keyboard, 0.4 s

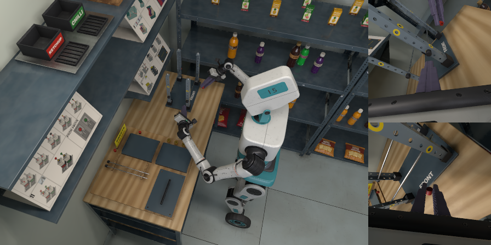R 126 1633 1390, -62 78 -7, 74 62 26, 17. L -12 1618 1188, 2 26 96, 68 70 -20, 0. Base. Camera 1727, -1 83 55, 100 1 0

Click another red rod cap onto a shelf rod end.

R> d34 r18 w79 k8 e13 l6 x17
